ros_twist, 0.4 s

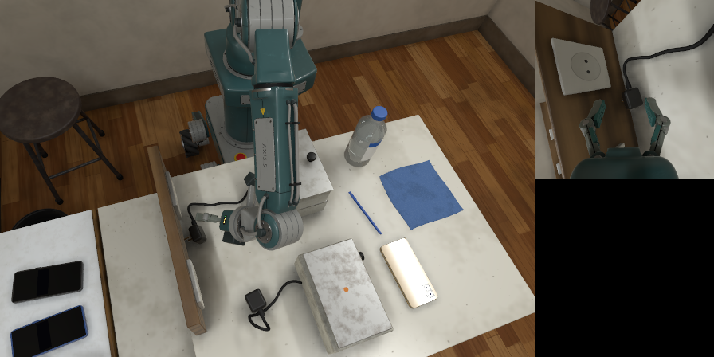R 516 -248 80, -51 -52 -68, 18 71 -68, 54. Base. Camera 820 -277 838, -43 21 -88, 32 94 7

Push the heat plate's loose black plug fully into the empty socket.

twist: {linear: {x: 0.070, y: 0.070, z: 0.055}, angular: {x: 0.59, y: -0.34, z: -1.27}}
gripper: {position: 0.054}
cmd_vel: {linear: {x: 0.000, y: 0.000}, angular: {z: 0.000}}
